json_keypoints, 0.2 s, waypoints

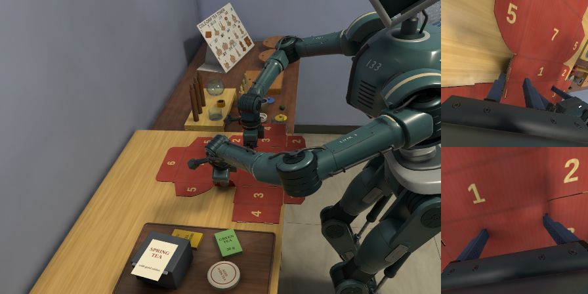R 446 -148 15, 1 0 -100, -8 -100 0, 110. L 534 28 60, 3 -48 -88, -9 -88 48, 36. Base. Camera 404 1023 878, 11 -81 -57, -99 -6 -10
{"right": {"points": [444.7, -147.7, 134.9, 451.6, -83.3, 14.9, 440.6, -212.4, 14.9]}, "left": {"points": [530.2, 85.8, 165.4, 531.6, 3.7, 73.5, 536.6, 52.9, 46.7]}, "base": [0.0, 0.0, 0.000]}

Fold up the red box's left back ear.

{"right": {"points": [444.2, -148.5, 125.2, 451.1, -83.1, 5.7, 440.7, -212.3, 4.7]}, "left": {"points": [529.0, 57.0, 178.0, 529.8, -22.6, 83.9, 534.6, 27.3, 58.6]}, "base": [0.0, -0.1, 0.000]}
